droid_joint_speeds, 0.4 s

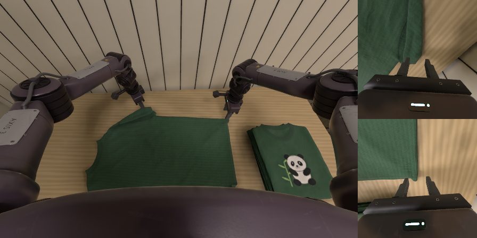R joints 80 30 -112 60 -62 5 -147, 575 -256 70, 0 0 -100, 100 0 0, 46. L joints 74 21 -95 43 -65 -1 53, 633 209 81, 9 -6 -99, 86 51 5, 40. Torso joints 839. Base. Head 0 58. Camera 127 0 735, 53 0 -85, 0 -100 0

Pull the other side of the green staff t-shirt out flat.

[-0.10, -0.08, -0.03, -0.16, 0.09, 0.02, -0.05, 0.59, -0.11, -0.19, -0.01, -0.44, 0.09, 0.12, -0.04, 0.66, 0.000, 0.000, 0.000, 0.000, 0.00, 0.00]
